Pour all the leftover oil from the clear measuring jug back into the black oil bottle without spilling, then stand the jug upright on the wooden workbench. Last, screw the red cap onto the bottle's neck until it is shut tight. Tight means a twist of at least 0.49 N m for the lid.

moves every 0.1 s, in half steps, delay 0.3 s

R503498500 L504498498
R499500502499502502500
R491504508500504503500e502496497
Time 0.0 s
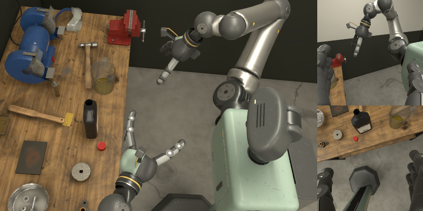C557 R531717431456590501522510597126t500425645i523574647m500574647r477574647e624676468 L521687347540507592591508460126t500576645i523426647m500426647r477426647e544672221

R478510518499510507500e510492490
R465516528498516512500e514488486 L501500498
R450522540498520516500e501494496
R437526550496524518500
R428532558495528522500
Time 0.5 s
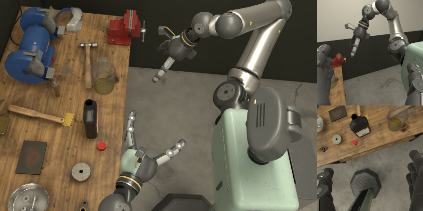C557 R526719436452588503528512595126t500425645i523574647m500574647r477574647e626675467 L521687347540507592591508460126t500576645i523426647m500426647r477426647e544672221

R422536563496530525500
R422534563494530526500
R423534561492528527500
R426536558492528527500
R427538557493528528500
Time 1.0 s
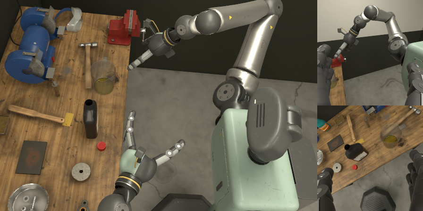C557 R508727450439579512546522586126t500425645i523574647m500574647r477574647e619678472 L521687348539507592591508460126t500576645i523426647m500426647r477426647e544672221

R437544550492526529500
R449554541489526530500
R470566528489524530500 L504498498
R489576514489522530500
R506580502488520528500
